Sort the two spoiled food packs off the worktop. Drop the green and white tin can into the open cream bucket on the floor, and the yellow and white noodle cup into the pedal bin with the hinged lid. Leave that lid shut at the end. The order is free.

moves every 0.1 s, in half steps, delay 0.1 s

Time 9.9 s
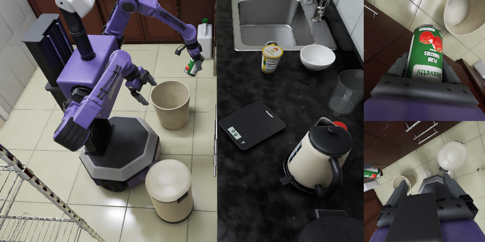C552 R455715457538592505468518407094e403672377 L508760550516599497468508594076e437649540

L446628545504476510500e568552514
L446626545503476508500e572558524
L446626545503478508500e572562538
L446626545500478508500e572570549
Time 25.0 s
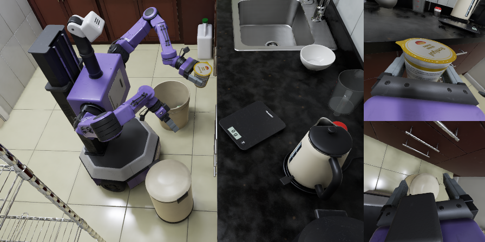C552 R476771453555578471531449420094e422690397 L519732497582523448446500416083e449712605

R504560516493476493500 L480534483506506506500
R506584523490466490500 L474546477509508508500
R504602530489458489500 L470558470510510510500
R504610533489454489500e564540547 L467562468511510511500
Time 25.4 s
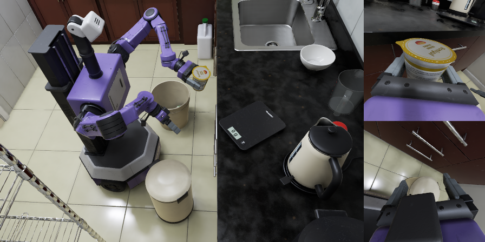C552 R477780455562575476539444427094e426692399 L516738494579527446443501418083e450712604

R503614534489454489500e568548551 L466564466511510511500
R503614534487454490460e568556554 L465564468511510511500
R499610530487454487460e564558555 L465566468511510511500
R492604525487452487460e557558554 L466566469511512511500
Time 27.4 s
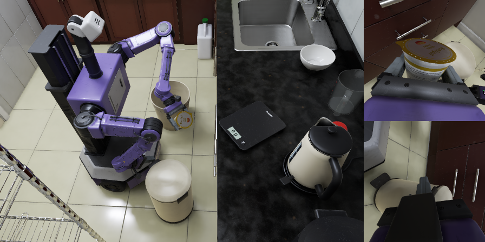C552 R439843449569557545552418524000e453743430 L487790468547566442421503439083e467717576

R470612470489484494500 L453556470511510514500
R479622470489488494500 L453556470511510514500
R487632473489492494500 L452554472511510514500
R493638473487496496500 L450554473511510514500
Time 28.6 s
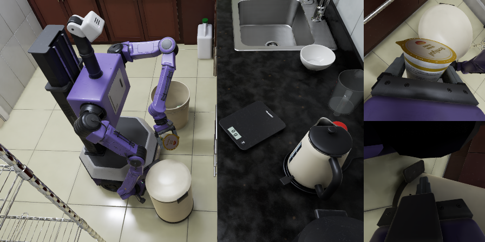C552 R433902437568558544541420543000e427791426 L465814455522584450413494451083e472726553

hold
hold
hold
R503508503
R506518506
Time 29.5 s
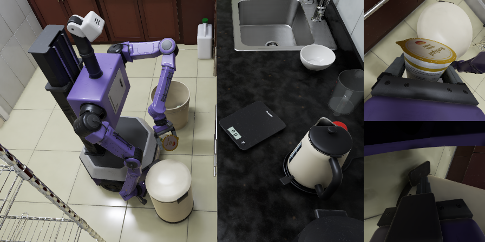C552 R435909438568559544541420544000e422796426 L465815455522584450413493451083e472727552

R503532503
R500526500
R500528500
R500530500
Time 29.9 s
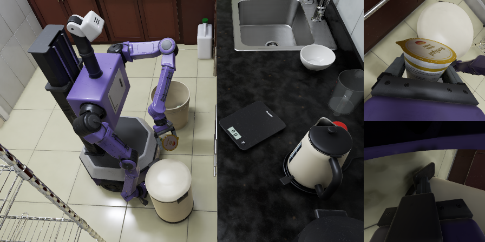C552 R435913439568559544541420543000e416799426 L465815455522584450413494451083e472727552

R500532500
R500532500
R500532500
R500530500
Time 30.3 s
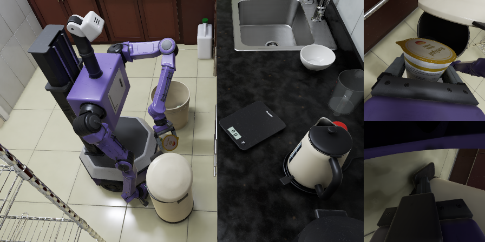C552 R435917439568558544541419543000e410802426 L465815455522584450413494451083e472727552

R500524500
R499520501
hold
hold
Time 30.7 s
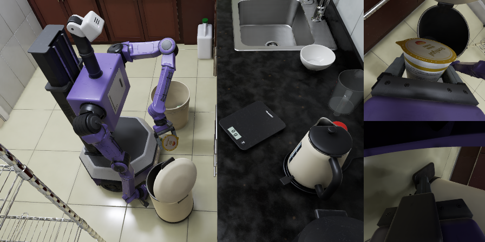C552 R435919439568558544540419543000e403805426 L465815455522584450413494451083e472727552

R499512501497500503500
hold
hold
hold
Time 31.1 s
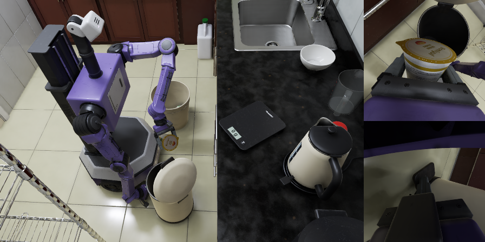C552 R435920439569557544540419543000e402805426 L465815455522584450413494451083e472727552

L500506483501500501500
L499516462503502503500
L496530425501502504500
L496542397503504506500
L493550377501504507500
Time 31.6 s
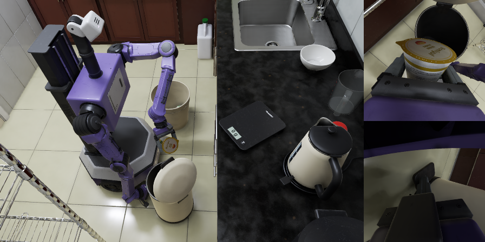C552 R435920439569557544540419543000e402805426 L464816451521584451413493452083e471729547

L491554370501506507500
L490556377501506507500
L490556391501506507500
L490548417
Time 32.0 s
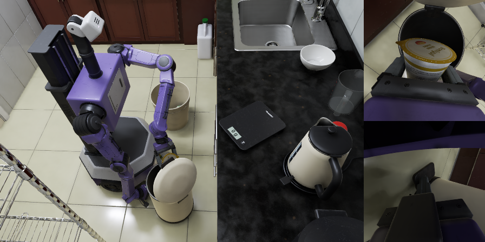C552 R435920439569557544540419543000e402805426 L463825432516586451412491454083e467738529

L493536442500502503511
L496522467
hold
L500506494
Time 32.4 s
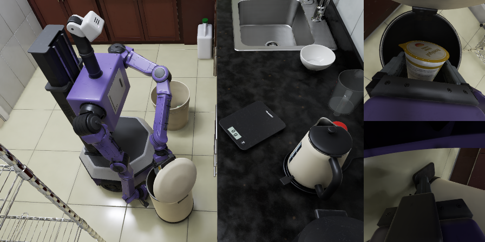C552 R435920439569557544540419543000e402805426 L462832419513587452411488456094e461746519

hold
hold
hold
hold
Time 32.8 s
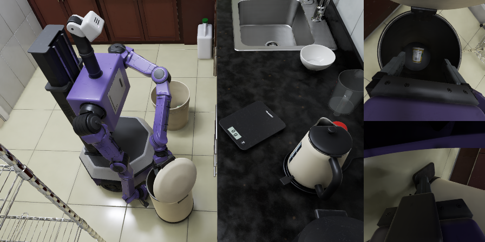C552 R435920439569557544540419543000e402805426 L462833418513586451411488456094e460747519

L501502499
L503504497
hold
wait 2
L493488524500502503500
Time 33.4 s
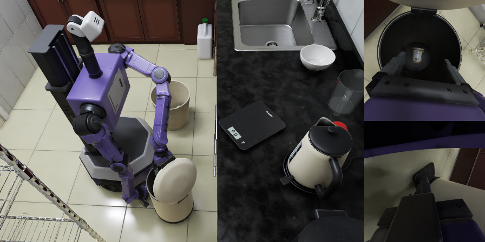C552 R435920439569557544540419543000e402805426 L462833418513586451411488456094e460747519

L485472550497504503500
L478454582496506504500
L472446599494506503500
L469438610496506504500
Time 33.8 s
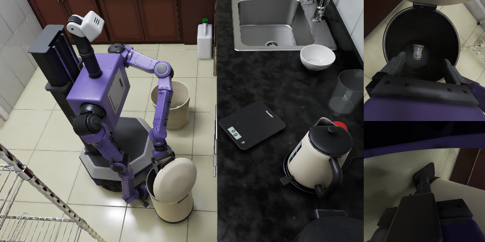C552 R435920439569557544540419543000e402805426 L459828426511586450410487458094e464743525

R499510501 L468432612496506504500
R499508501 L473422606496506504500
R499504501 L480414602497506503500e514424607
R499500501 L485406598
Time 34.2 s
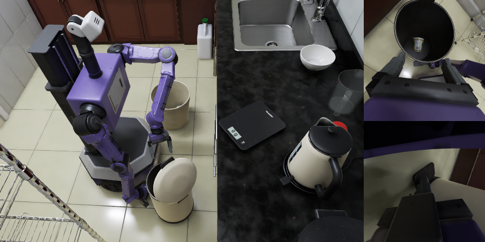C552 R435919439569558544540419543000e402805426 L455817444508584447409484461094e471733542

R499496501 L489404593
R499490501 L489410585500502500500
R499486501 L492424571
R499482501 L494450548
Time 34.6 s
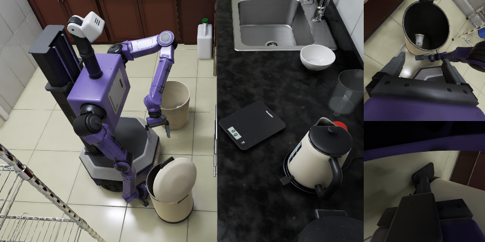C552 R435918439568559544541420544000e407804426 L453802459507584446409483462094e471721559

R500482500
R500482500
R500482500
R500482500
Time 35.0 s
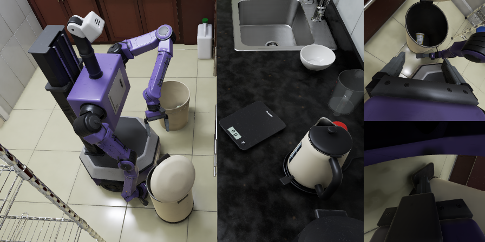C552 R435916439568559543541420544000e413801426 L452797463507584446409484463094e469716566

R500480500 L500500500
R499476499
R499468499
R493452496e545468494
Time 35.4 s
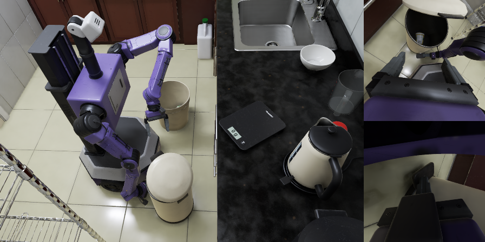C552 R435912439568559543541420544000e417799426 L452797463507584446409484463094e469716566

R489434494e557458491
R486416492
R483406492500500500540
R484406493501500499540
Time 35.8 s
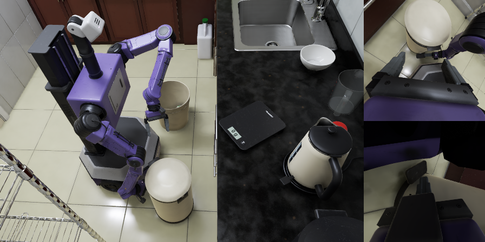C552 R433901438568560543542421545000e426793426 L452797463507584446409484463094e469716566

R486418494501500499540
R492444497501500499540
R496470499501500499540
R500490500501500499524
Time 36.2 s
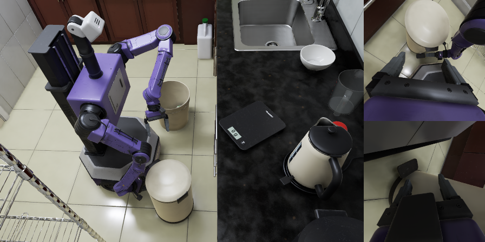C552 R431889437568560543542421544080e435784426 L452797463507584446409484463094e469716566

hold
R501500501500500500500
hold
hold
R500500500
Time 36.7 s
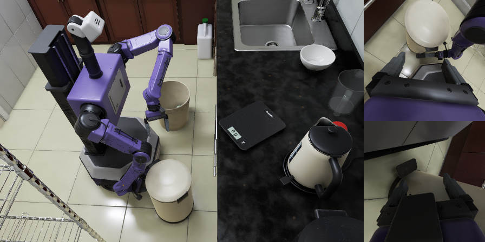C552 R431888437568559543541420544094e435784426 L452797463507584446409484463094e469716566

hold
hold
hold
hold
L499498501
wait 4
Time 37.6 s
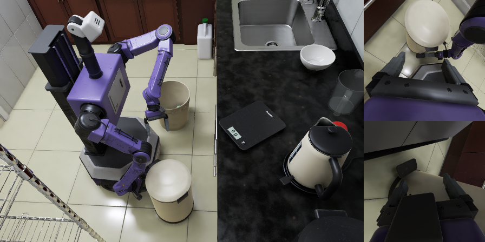C552 R431888437568559543541420544094e436784426 L452797463507584446409484463094e469716566

hold
hold
hold
hold
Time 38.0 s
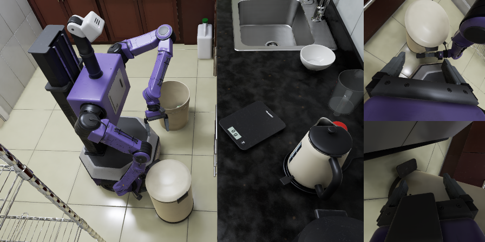C552 R431888437568559543541420544094e436784426 L452797463507584446409484463094e469716566

hold
hold
hold
hold
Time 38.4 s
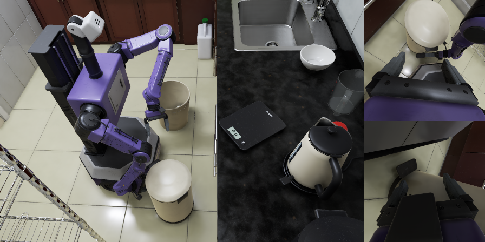C552 R431888437568559543541420544094e436784426 L452797463507584446409484463094e469716566

done
